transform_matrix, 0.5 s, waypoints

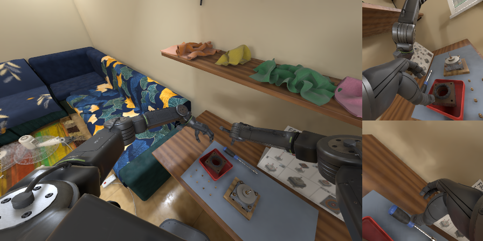R 625 -135 161, 0 0 -100, 89 -46 0, 48, tips 13 9 105, 20 70 105, 5 70 106, -8 34 55, -18 33 50. L 532 33 213, -22 -37 -90, -13 93 -35, 49, tips 13 -8 104, 20 -70 106, 5 -70 105, -8 -34 55, -18 -33 50. Base. Camera 132 27 753, 66 23 -71, 33 -94 0
right matrix: 0.460 0.888 0.001 0.625 0.888 -0.460 -0.004 -0.135 -0.003 0.003 -1.000 0.161; gripper: 0.048; thumb: 0.013 0.009 0.105; index: 0.020 0.070 0.105; middle: 0.005 0.070 0.106; ring: -0.008 0.034 0.055; little: -0.018 0.033 0.050
left matrix: -0.967 -0.130 -0.219 0.532 -0.042 0.928 -0.369 0.033 0.251 -0.348 -0.903 0.213; gripper: 0.049; thumb: 0.013 -0.008 0.104; index: 0.020 -0.070 0.106; middle: 0.005 -0.070 0.105; ring: -0.008 -0.034 0.055; little: -0.018 -0.033 0.050
base: 0.000 0.000 0.000

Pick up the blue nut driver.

right matrix: 0.452 0.892 0.000 0.627 0.892 -0.452 -0.004 -0.133 -0.003 0.002 -1.000 0.042
left matrix: -0.967 -0.131 -0.220 0.532 -0.042 0.928 -0.370 0.033 0.252 -0.348 -0.903 0.212; gripper: 0.050; thumb: 0.013 -0.009 0.105
